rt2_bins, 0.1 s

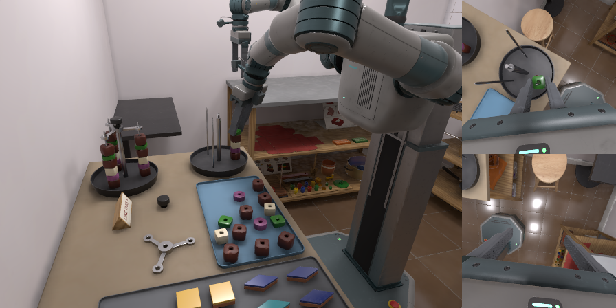R 408 -444 237, 0 0 -100, 0 -100 0, 128. L 522 -67 123, 21 -26 -94, -78 -62 0, 31. Base. Camera 775 837 496, -23 -87 -44, -97 25 1

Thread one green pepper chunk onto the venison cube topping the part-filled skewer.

0 128 128 128 128 128 128 0 128 128 129 128 128 128 200 128 128 128
